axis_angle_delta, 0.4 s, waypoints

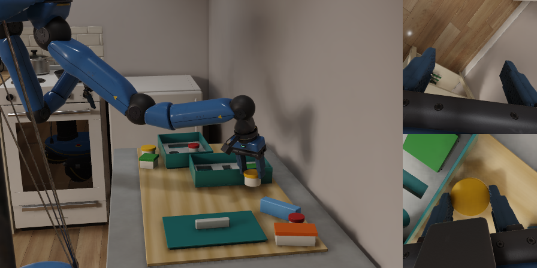R 488 -699 73, 28 7 -96, 26 -96 0, 54. L 496 298 126, 35 7 -93, 93 4 35, 94. Base. Camera -540 -1752 627, 59 75 -28, 79 -62 -1

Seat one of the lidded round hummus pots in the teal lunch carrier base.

right position: 1.8 1.9 6.6; rotation: -0.29 -0.80 0.53 0.1; gripper: 4.5
left position: 0.0 0.0 0.0
base: 0.0 0.0 0.0
